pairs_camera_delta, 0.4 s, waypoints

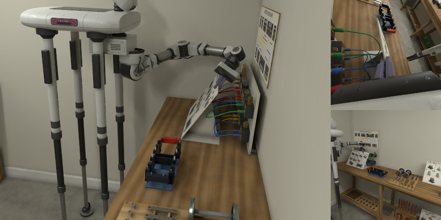R 261 -116 1563, -54 80 -28, -82 -57 -5, 3. Base. Camera 717, 4 -93 -37

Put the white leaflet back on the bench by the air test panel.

position x=+14 y=+0 z=-1 rotation rx=-0.6 ry=+0.2 rz=-1.0 grip=-3 | base forward=+0 left=+0 turn_left=+0.0
